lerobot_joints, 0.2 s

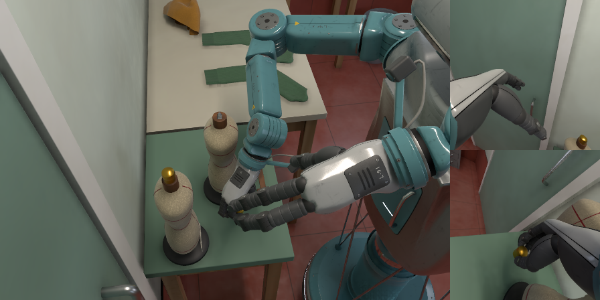R joints 92 29 -99 113 50 -61 56, 476 -28 111, 0 -6 -100, 79 61 -4, 20, tips 15 29 124, 24 63 125, 6 64 125. L joints 18 141 32 124 94 -49 122, 463 202 558, 59 -46 -67, -74 -64 -21, 96, tips 15 12 123, 21 -106 124, 4 -106 125. Torso joints 277. Base. Camera 535 466 967, -4 -62 -78, -99 12 -4
{"right_j1.pos": 92.1, "right_j2.pos": 29.3, "right_j3.pos": -99.0, "right_j4.pos": 112.6, "right_j5.pos": 49.6, "right_j6.pos": -60.6, "right_j7.pos": 56.0, "right_grip.pos": 21, "right_thumb_x.pos": 14.9, "right_thumb_y.pos": 28.8, "right_thumb_z.pos": 123.8, "right_index_x.pos": 24.3, "right_index_y.pos": 63.5, "right_index_z.pos": 125.1, "right_middle_x.pos": 6.0, "right_middle_y.pos": 63.5, "right_middle_z.pos": 124.6, "left_j1.pos": 18.2, "left_j2.pos": 140.8, "left_j3.pos": 32.4, "left_j4.pos": 124.1, "left_j5.pos": 94.2, "left_j6.pos": -49.3, "left_j7.pos": 122.3, "left_grip.pos": 100, "left_thumb_x.pos": 15.1, "left_thumb_y.pos": 11.9, "left_thumb_z.pos": 123.1, "left_index_x.pos": 21.2, "left_index_y.pos": -105.6, "left_index_z.pos": 124.3, "left_middle_x.pos": 4.1, "left_middle_y.pos": -106.2, "left_middle_z.pos": 125.3, "t1.pos": 276.7, "forward.pos": 0.0, "left.pos": 0.0, "turn_left.pos": 0.0}

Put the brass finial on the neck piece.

{"right_j1.pos": 100.3, "right_j2.pos": 32.1, "right_j3.pos": -96.1, "right_j4.pos": 112.3, "right_j5.pos": 68.0, "right_j6.pos": -58.9, "right_j7.pos": 37.1, "right_grip.pos": 5, "right_thumb_x.pos": 16.1, "right_thumb_y.pos": 42.5, "right_thumb_z.pos": 119.9, "right_index_x.pos": 22.3, "right_index_y.pos": 55.6, "right_index_z.pos": 123.2, "right_middle_x.pos": 5.9, "right_middle_y.pos": 57.4, "right_middle_z.pos": 122.8, "left_j1.pos": 18.2, "left_j2.pos": 140.8, "left_j3.pos": 32.4, "left_j4.pos": 124.1, "left_j5.pos": 94.3, "left_j6.pos": -49.3, "left_j7.pos": 122.3, "left_grip.pos": 100, "left_thumb_x.pos": 15.1, "left_thumb_y.pos": 11.9, "left_thumb_z.pos": 123.1, "left_index_x.pos": 21.2, "left_index_y.pos": -105.6, "left_index_z.pos": 124.3, "left_middle_x.pos": 4.1, "left_middle_y.pos": -106.1, "left_middle_z.pos": 125.3, "t1.pos": 276.8, "forward.pos": 0.0, "left.pos": 0.3, "turn_left.pos": 0.0}
